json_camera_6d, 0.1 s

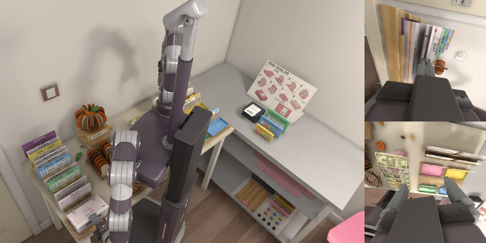R -102 -244 1710, -14 69 71, 43 -60 67, 94. L -419 451 1378, -70 -43 57, -1 -79 -61, 3. Base. Camera 1434, 13 -69 -71
{"right": {"position": [-0.102, -0.244, 1.710], "rotation": [-0.891, -0.399, 0.218, 0.433, -0.602, 0.671], "gripper": 0.094}, "left": {"position": [-0.419, 0.451, 1.378], "rotation": [-0.712, 0.433, -0.553, -0.012, -0.794, -0.607], "gripper": 0.003}, "base": [0.000, 0.000, 0.000]}

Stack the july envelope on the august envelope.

{"right": {"position": [-0.102, -0.244, 1.710], "rotation": [-0.891, -0.399, 0.218, 0.433, -0.602, 0.670], "gripper": 0.094}, "left": {"position": [-0.420, 0.454, 1.381], "rotation": [-0.712, 0.433, -0.553, -0.012, -0.795, -0.607], "gripper": 0.000}, "base": [0.000, 0.000, 0.000]}
